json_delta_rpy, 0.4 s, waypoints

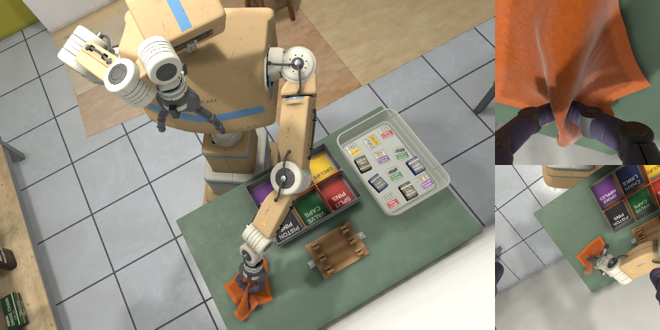R 254 44 618, 9 0 -100, 0 100 0, 126, tips 0 -74 146, 0 74 147. L 567 147 39, 44 -10 -89, 24 97 0, 1, tips 0 -2 143, 0 -20 144. Base. Camera 658 330 1440, -36 -16 -92, -10 99 -13

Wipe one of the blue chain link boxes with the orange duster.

{"right": {"position": {"x": -0.3, "y": 0.2, "z": 0.1}, "rotation": {"roll": 0.0, "pitch": 0.4, "yaw": 0.0}}, "left": {"position": {"x": -31.4, "y": 28.9, "z": 94.1}, "rotation": {"roll": -0.3, "pitch": -0.1, "yaw": -0.5}, "grip": 0.00, "thumb": {"thumb_x": 0.0, "thumb_y": -24.1, "thumb_z": -17.4}, "index": {"index_x": 0.0, "index_y": 38.9, "index_z": -20.9}}, "base": {"forward": 0.0, "left": 0.7, "turn_left": 0.0}}
